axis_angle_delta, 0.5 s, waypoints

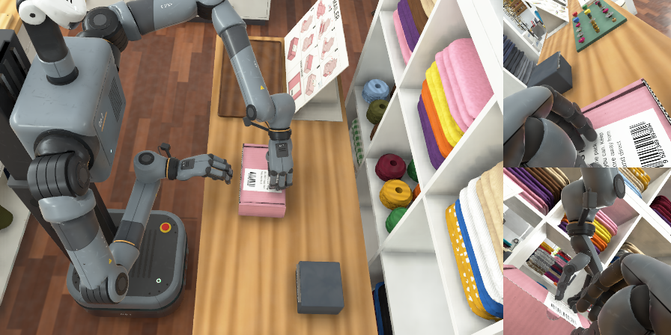R 408 -18 911, 77 -3 -64, 64 -2 77, 17, tips 17 30 124, 25 64 125, 6 63 124, -14 64 121. L 550 -23 906, -4 -4 -100, -20 98 -3, 24, tips 16 -27 123, 25 -68 125, 6 -68 125, -14 -68 121. Base. Camera 439 -703 1991, 4 55 -83, 100 1 5

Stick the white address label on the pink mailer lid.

right position: -0.1 -0.1 -0.2; rotation: 0.19 0.98 0.08 0.8; thumb: 0.0 0.0 0.0; index: 0.0 0.0 0.0; middle: 0.0 0.0 0.0; ring: 0.0 0.0 0.0
left position: 0.0 0.1 -0.5; rotation: 0.34 0.93 0.11 0.4; gripper: 2.6; thumb: 0.1 0.1 0.0; index: 0.0 0.0 0.0; middle: 0.0 0.0 0.1; ring: 0.0 0.1 0.0
base: 0.0 0.0 0.0
